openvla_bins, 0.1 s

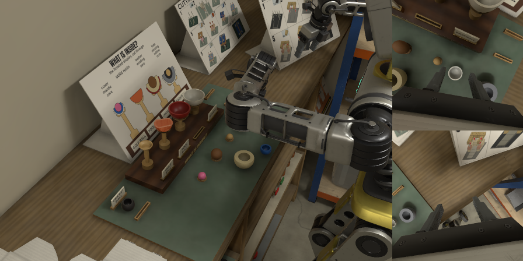R 393 -288 1607, -16 60 78, 79 -39 47, 70. L 146 -60 1470, -27 67 69, 31 -62 72, 55. Base. Camera 992, 0 -76 -65

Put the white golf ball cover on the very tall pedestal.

128 128 128 128 128 128 162 129 133 131 127 128 128 127 128 128 128
